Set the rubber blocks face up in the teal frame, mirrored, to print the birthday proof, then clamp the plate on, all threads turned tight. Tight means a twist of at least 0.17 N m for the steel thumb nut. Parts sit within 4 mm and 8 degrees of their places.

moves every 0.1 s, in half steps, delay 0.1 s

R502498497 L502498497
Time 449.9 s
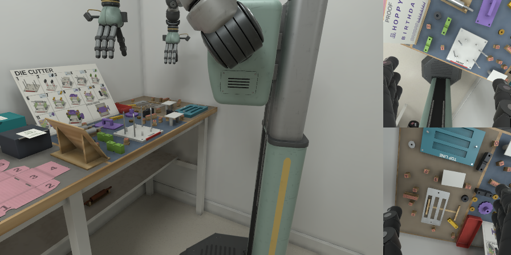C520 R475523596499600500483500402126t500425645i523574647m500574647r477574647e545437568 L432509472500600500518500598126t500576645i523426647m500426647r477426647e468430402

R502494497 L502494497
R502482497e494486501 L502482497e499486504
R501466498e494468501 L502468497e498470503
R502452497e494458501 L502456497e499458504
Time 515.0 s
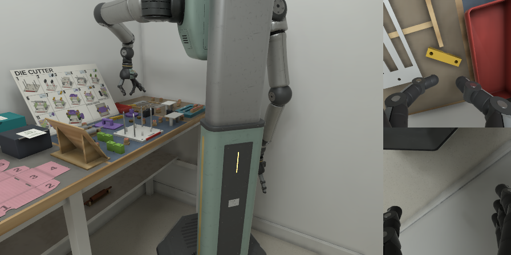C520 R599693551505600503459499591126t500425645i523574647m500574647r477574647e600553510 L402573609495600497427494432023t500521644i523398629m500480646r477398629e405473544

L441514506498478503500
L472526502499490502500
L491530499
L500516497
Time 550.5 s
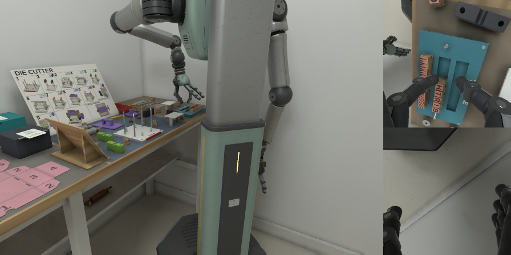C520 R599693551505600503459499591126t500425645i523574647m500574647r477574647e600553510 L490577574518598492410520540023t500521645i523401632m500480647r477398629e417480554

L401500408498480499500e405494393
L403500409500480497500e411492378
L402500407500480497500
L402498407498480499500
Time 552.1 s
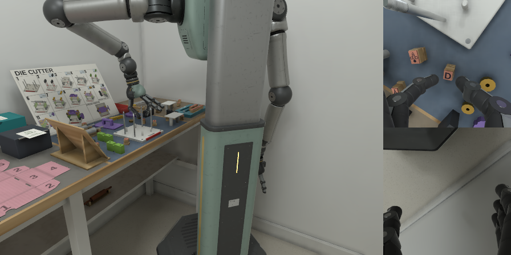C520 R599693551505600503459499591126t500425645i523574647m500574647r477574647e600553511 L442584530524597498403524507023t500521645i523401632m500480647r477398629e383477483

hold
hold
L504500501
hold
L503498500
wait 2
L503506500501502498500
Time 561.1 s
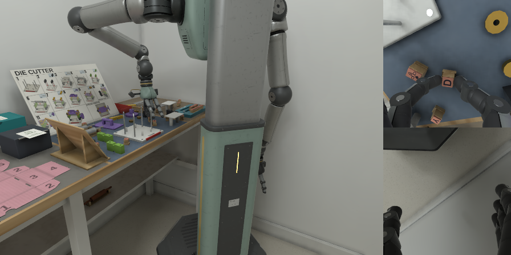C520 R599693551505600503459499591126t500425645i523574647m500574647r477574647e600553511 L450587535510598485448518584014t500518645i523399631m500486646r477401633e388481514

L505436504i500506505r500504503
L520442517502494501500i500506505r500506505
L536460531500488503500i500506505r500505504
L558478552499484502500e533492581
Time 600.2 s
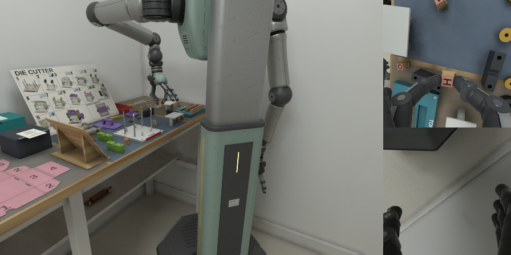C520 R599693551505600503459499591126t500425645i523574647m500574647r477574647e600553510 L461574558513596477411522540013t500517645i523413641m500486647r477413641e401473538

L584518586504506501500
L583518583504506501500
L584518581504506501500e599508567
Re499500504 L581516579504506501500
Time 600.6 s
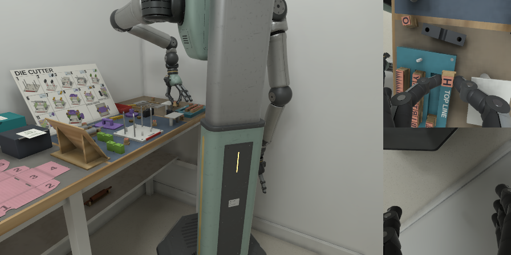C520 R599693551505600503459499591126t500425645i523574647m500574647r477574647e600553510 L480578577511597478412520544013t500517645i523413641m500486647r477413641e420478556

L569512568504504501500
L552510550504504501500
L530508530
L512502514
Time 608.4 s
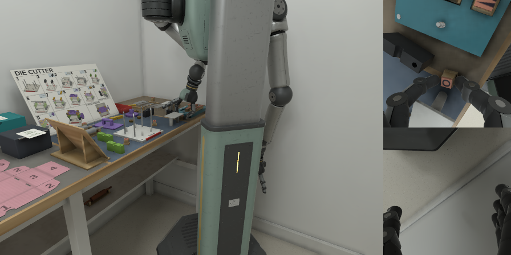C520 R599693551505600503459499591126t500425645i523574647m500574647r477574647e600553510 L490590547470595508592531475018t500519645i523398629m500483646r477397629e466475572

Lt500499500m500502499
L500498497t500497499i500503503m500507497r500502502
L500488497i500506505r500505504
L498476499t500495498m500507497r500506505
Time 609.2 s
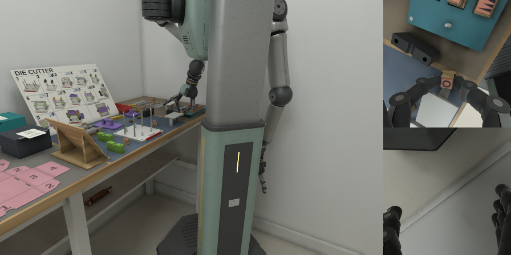C520 R599693551505600503459499591126t500425645i523574647m500574647r477574647e601553510 L490582547470595508592531475013t500516645i523404635m500485646r477404635e464469572

L500458497i500501500e500460497
L498470499i500501500r500499499e504458498
hold
L498496499i500504502
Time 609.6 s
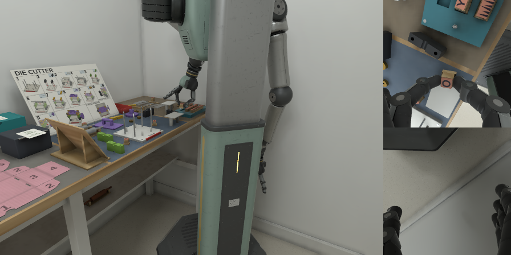C520 R599693551505600503460499591126t500425645i523574647m500574647r477574647e601553510 L490573547470595508592531475013t500516645i523409638m500485647r477410640e464460572

hold
hold
B500500499
B502499489
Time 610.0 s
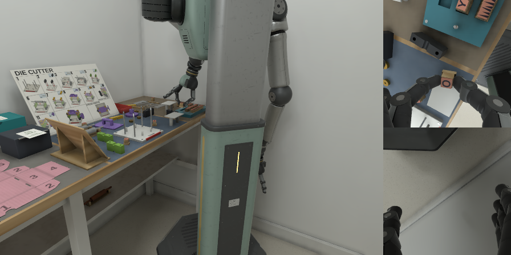C520 R599693551505600503459499591126t500425645i523574647m500574647r477574647e600553511 L490573548470595508592531475013t500516645i523412640m500485647r477410639e464459572

B506497472
B510494455
B512493445
B511493445
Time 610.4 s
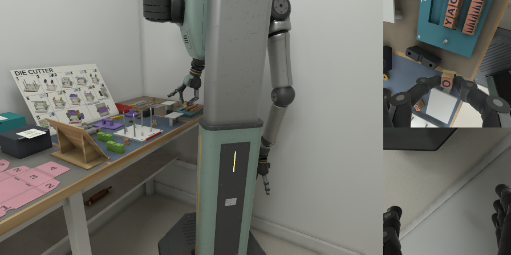C520 R605692547505600503469499595126t500425645i523574647m500574647r477574647e602553508 L496573554471595511589531466013t500516645i523413640m500485647r477410639e471459579

B509495454
B506496470
L496498492
hold
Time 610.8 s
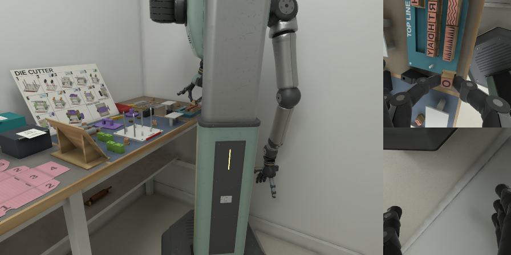C520 R613693542505600502480499598126t500425645i523574647m500574647r477574647e606553502 L506573562472595514584531456013t500516645i523413640m500485647r477410639e486459591

hold
hold
hold
L499500502500494500500
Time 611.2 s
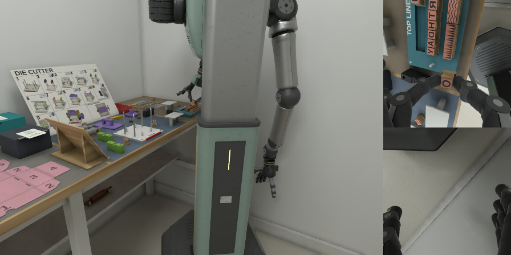C520 R613693542506600502480499598126t500425645i523574647m500574647r477574647e606553502 L506573562472595514584531456013t500516645i523413640m500485647r477410639e486459591

L498498503500486500500
L495498511500464500500
L491500519500442500500e463494503
L488500526500422500500e460480501
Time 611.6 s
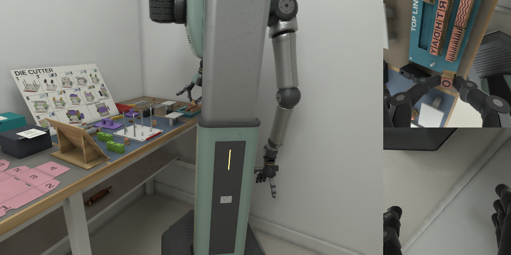C520 R613693542505600502480499598126t500425645i523574647m500574647r477574647e606553502 L505573563470595510590531468013t500516645i523413640m500485647r477410639e483459591

L488500533500412500500e451486499
L490498535500406500500
L488500533500404500500
L486500532500406500500
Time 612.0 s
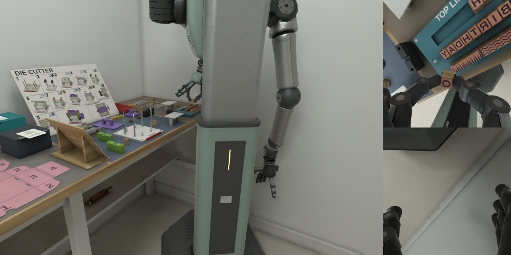C520 R613693542505600502480499598126t500425645i523574647m500574647r477574647e606553502 L504573570471595488588531536013t500516645i523413640m500485647r477410639e472457592

L486500532500406500500
L486498532500406500500
L486498532500406500500
L488500531500406500500
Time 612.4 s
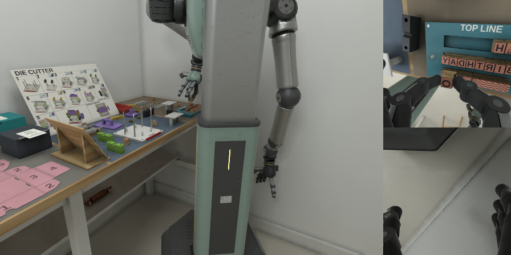C520 R613693542505600502480499598126t500425645i523574647m500574647r477574647e606553502 L501573578486595472542531585013t500516645i523413640m500485647r477410639e454462590

L486500529502406501500
L486500529502406501500
L486498529500406500500
L487498528500406500500
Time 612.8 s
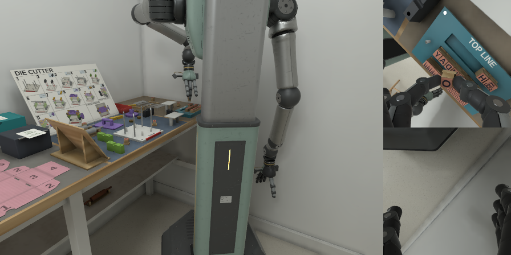C520 R613693542506600502480499598126t500425645i523574647m500574647r477574647e606553502 L499573585507595470477531592013t500516645i523413640m500485647r477410639e436467584

L487500528502408501500
L491500526503418500500
L493504520501432498500
L496516512500456500500
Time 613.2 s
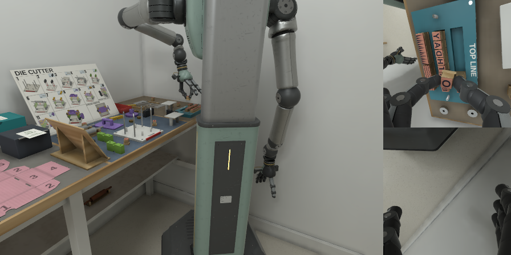C520 R613693542506600502480499598126t500425645i523574647m500574647r477574647e606553502 L497573591524595481426531559013t500516645i523413640m500485647r477410639e421473575

L498528503500478500500
L500526500e505508504
L500518500e506504505
L501508498
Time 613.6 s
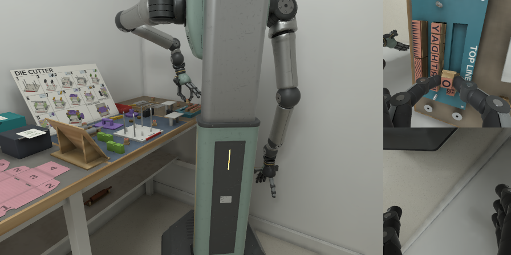C520 R613693542506600502480499598126t500425645i523574647m500574647r477574647e606553502 L497578593527595484417531547013t500516645i523413640m500485647r477410639e418477573

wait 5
L501498498
hold
hold
hold
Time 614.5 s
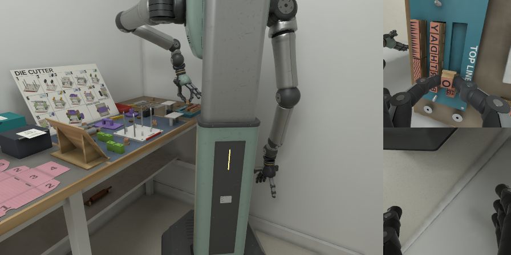C520 R613693542506600502480499598126t500425645i523574647m500574647r477574647e606553502 L497579593527595485418531547013t500516645i523413640m500485647r477410639e418478573

L501506496500504500500
L499512494500506500500
L498514496500504500500
L498514499
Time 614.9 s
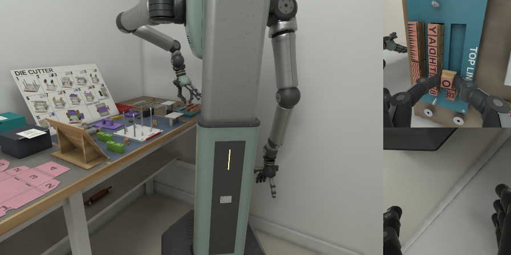C520 R613693542506600502480499598126t500425645i523574647m500574647r477574647e606553502 L497581592527595484419531550013t500516645i523413640m500485647r477410639e419478573

L502514501
L503512502
L502508501
L501506498
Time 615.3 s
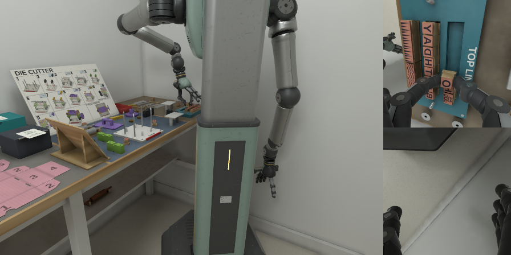C520 R613693542506600502480499598126t500425645i523574647m500574647r477574647e606553502 L497584593527595484419531550013t500516645i523413640m500485647r477410639e420480574

L500506497
L500506497
L500504500
hold
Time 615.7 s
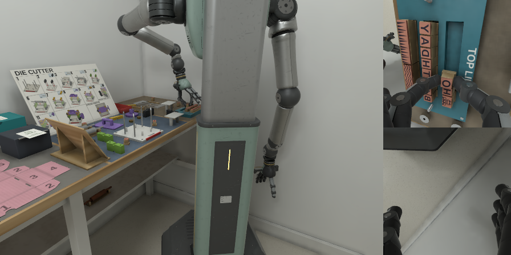C520 R613693542506600502480499598126t500425645i523574647m500574647r477574647e606553502 L497585593527595484419531550013t500516645i523413640m500485647r477410639e420481574

L502500501
hold
hold
L501498498
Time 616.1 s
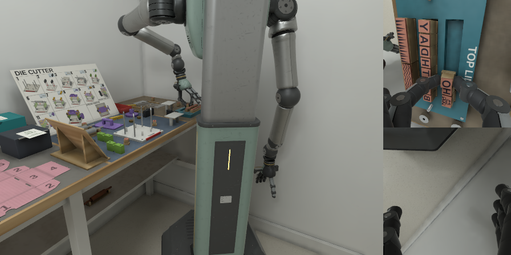C520 R613693542506600502480499598126t500425645i523574647m500574647r477574647e606553502 L497586593527595484419531550013t500516645i523413640m500485647r477410639e421481574

hold
hold
Lt500497499m500505498r500497498
Lt500499500m500502500r500499499
L498500499t500501500m500499500r500499500
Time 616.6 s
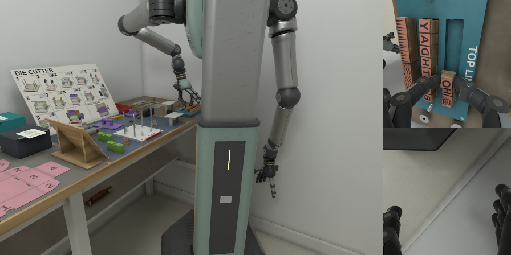C520 R613693542506600502480499598126t500425645i523574647m500574647r477574647e606553502 L497586593527595484419531550013t500516645i523413640m500485647r477410639e421481574

hold
Lt500501500m500499500r500501501
Lt500502500m500499500r500501501
Lt500503500m500498500
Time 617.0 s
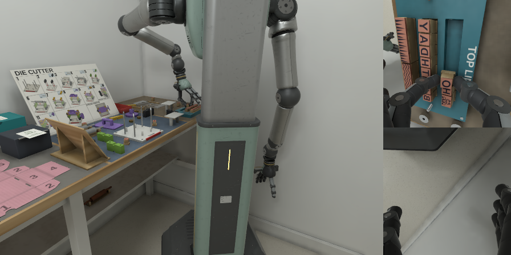C520 R613693542506600502480499598126t500425645i523574647m500574647r477574647e606553502 L497586593527595484419531550016t500517645i523413640m500484647r477410639e421481574

hold
Lt500504500
hold
L500498500
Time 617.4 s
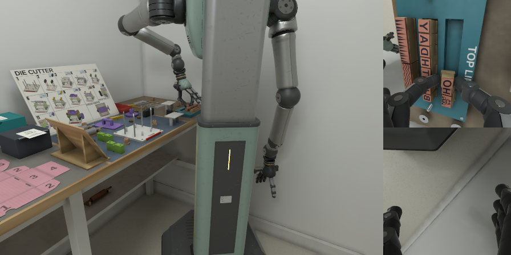C520 R613693542506600502480499598126t500425645i523574647m500574647r477574647e606553502 L497586593527595484419531550019t500519644i523413640m500482647r477411640e421481574

L500492500
L498484499t500504501m500498500
L498474499500498500500t500501500i500494496r500494496
L499470502502492501500i500490494r500491493
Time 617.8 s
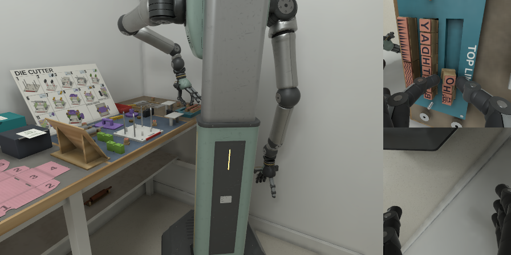C520 R613693542506600502480499598126t500425645i523574647m500574647r477574647e606553502 L497584594527595484419531550022t500521645i523413640m500482647r477411640e420481574

L492478511500472503500i500490493
L484488523501450506500i500491493r500495496
L475496531502430507500i500495495r500496497e475500480
L471498540502416507500i500498498r500496497
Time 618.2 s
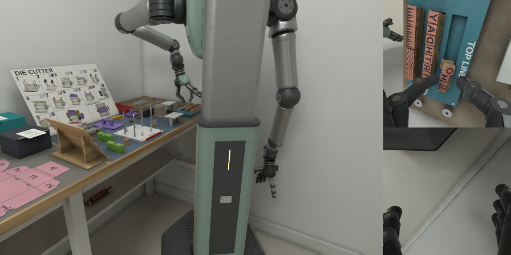C520 R613693542506600502480499598126t500425645i523574647m500574647r477574647e606553502 L495580597527596490410529532024t500522645i523403634m500480647r477405636e417479571

L470498545501410508500
L470498545499406509500i500497498r500496496
L473500544497406508500r500496496
L473500544497410508500e513508509
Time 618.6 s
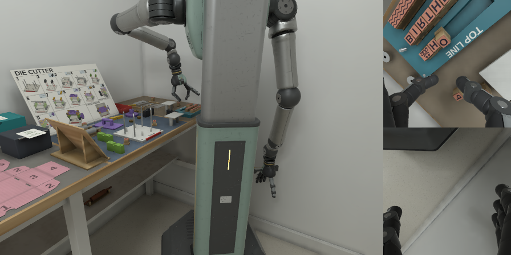C520 R613693542506600502480499598126t500425645i523574647m500574647r477574647e606553502 L488580606522597507408523469024t500522645i523405635m500480647r477402633e413481568

L476500540498420506500i500496497r500495495e515500513
L479500532499434504500i500496497
L486508519498458503500i500496496
L494514508499480502500i500497497
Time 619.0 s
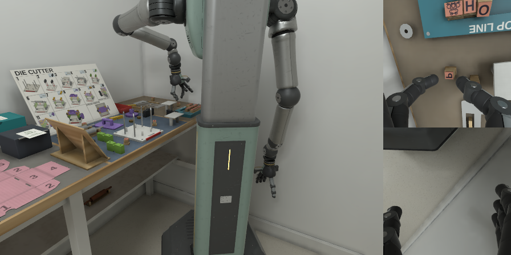C520 R613693542506600502480499598126t500425645i523574647m500574647r477574647e606553502 L483580616511598515440518422024t500522645i523401632m500480647r477402634e416482570

L499514502500492500500i500496497
L500510497i500497498
Li500496496
Li500499499
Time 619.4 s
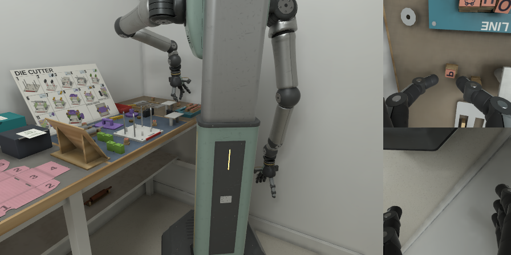C520 R613693542506600502480499598126t500425645i523574647m500574647r477574647e606553502 L482583617509598515448517416024t500522645i523399631m500480647r477402633e417484571

Li500498498
hold
hold
L501504498500506500500
L501510498500510500500
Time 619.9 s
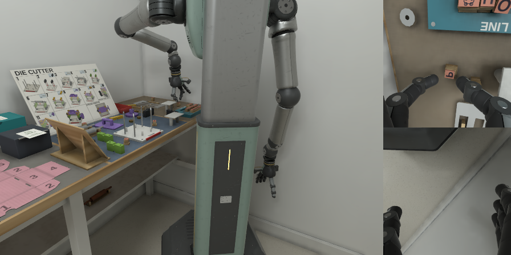C520 R613693542506600502480499598126t500425645i523574647m500574647r477574647e606553502 L482583617509598515448518417024t500522645i523399631m500480647r477402633e417484571

L502516497500510500500
L502518497500506500500
L501516498500504500500
L500512497t500499500i500498498m500503499
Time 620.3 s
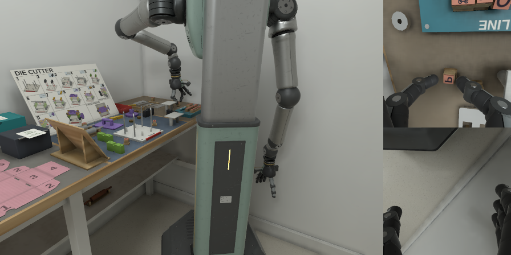C520 R613693542506600502480499598126t500425645i523574647m500574647r477574647e606553502 L482587617510598514443517420024t500522645i523399631m500480647r477402633e418486571

L500506497t500496500m500506499
L500502497
Lt500496500i500498498m500505500
Lt500496500m500504500
